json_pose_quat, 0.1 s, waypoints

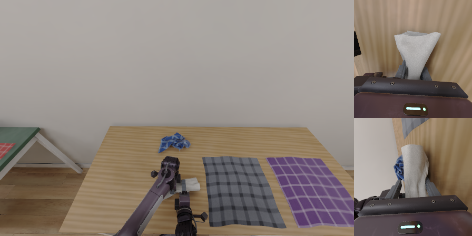R 375 -35 870, 93 0 -38, -38 0 -93, 62. L 376 26 843, -20 0 -98, 98 0 -20, 32. Base. Head 0 45. Camera 135 0 1635, 71 0 -71, 0 -100 0
{"right": {"position": [0.375, -0.035, 0.870], "rotation": [0.394, -0.585, 0.589, -0.394], "gripper": 0.062}, "left": {"position": [0.376, 0.026, 0.843], "rotation": [0.070, -0.703, -0.704, 0.072], "gripper": 0.032}, "base": [0.000, 0.000, 0.000], "head": [-0.002, 0.786]}

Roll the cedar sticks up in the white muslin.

{"right": {"position": [0.374, -0.035, 0.868], "rotation": [0.393, -0.588, 0.588, -0.393]}, "left": {"position": [0.374, 0.026, 0.842], "rotation": [0.074, -0.704, -0.703, 0.074], "gripper": 0.029}, "head": [-0.001, 0.786]}
